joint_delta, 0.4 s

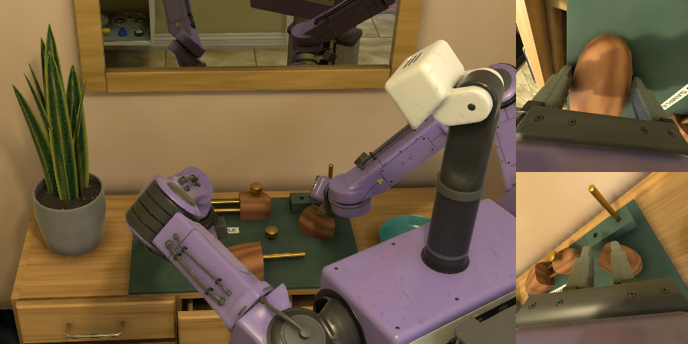R joints 121 29 43 119 22 84 131, 560 -177 106, 74 -27 -61, -59 -69 -41, 27. L joints 110 16 41 75 -20 -64 -67, 560 90 25, -11 -24 -97, 91 -41 0, 85. Torso joints 722. Base. Camera -552 724 1173, 68 -45 -58, -53 -85 3

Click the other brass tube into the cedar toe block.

R555344351475410594385503 L499499500498501498500490 B500500500
